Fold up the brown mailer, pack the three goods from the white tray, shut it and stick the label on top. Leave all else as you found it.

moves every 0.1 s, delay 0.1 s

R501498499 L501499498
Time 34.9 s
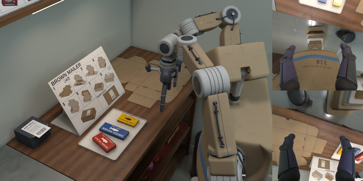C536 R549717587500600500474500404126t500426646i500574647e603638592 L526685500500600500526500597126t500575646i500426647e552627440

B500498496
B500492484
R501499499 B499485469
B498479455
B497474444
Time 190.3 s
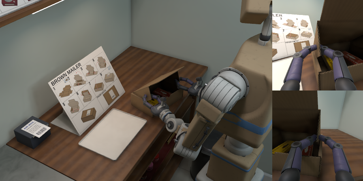C536 R552735605421491561561500579003t500491645i500510646e657717561 L510734567447491584584500554000t500506644i500493644e546714460

Rt500472501i500532499 Lt500475483i500534478
Rt500465501i500544498 L501502501
Ri500528500
Rt500486500i500513501
Ri500501501
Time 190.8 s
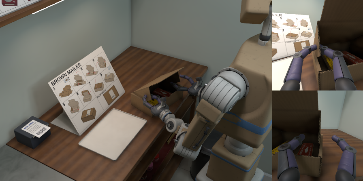C536 R552735605421492561561500579082t500452646i500551646e657717561 L510734567447491584584500554000t500506644i500493644e546714460

hold
R501499499
R504499496501497500500
R510500491500494500500
R522498486496490498500e536493518
R531496484492488495500
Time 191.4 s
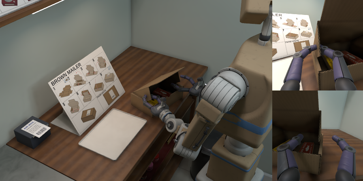C536 R554735603419492558558500581084t500450646i500551646e661717562 L510735567447491584584500554000t500506644i500493644e546714460

R532491492492489495500
R528485500494490497500
R525483504496491498500
R524481505496492498500
R522468508494489497500
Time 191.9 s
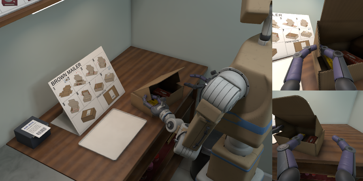C536 R571730601408506540540507591084t500450646i500551646e688704580 L510735567447491584584500554000t500506644i500493644e546714460

R516454510492486495500
R498450506492485493500 Li500534479
R481450500493484491500
R474451497494484491500
R473455497495485491500
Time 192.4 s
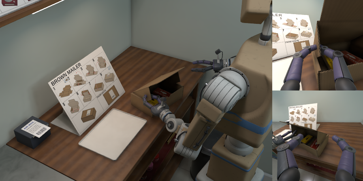C536 R572709603403520515519516597084t500450646i500550646e693683604 L510735567447491584584500554000t500506644i500493644e546714460

R465475495497486490500
R455496493498486490500
R450505491499486490500
R448506489499485490500e428517508
R448506488499485490500e426510504
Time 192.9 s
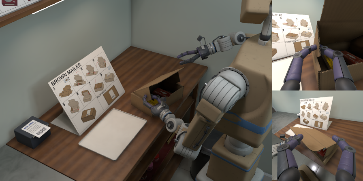C536 R551700600408538490497520598084t500450646i500550646e670680618 L510735567447491584584500554000t500506644i500493644e546714460

R451505486499486490500e430497503
R461505479498487492500
R471505473498487494500
R477505471498487496500
R477505472497487496500 Lt500474482i500533480
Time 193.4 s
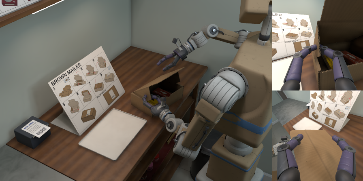C536 R528705590421550465475525593084t500450646i500550646e636681618 L510735567447491584584500554000t500506644i500493644e546714460

R477506472497487495500
R479507473499488496500
R490506480503492498500
R503505487507497501500
R508507491508499501500
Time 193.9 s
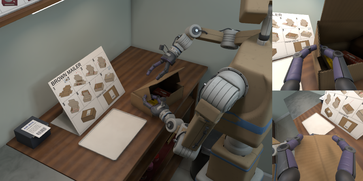C536 R517709575434554448457529585084t500450646i500550646e618676612 L510735567447491584585500553000t500506644i500493644e546714460

R507509494508499500500
R505511495509499500500
R504512495510499500500
R503513497511499501500
R501514498512499501500
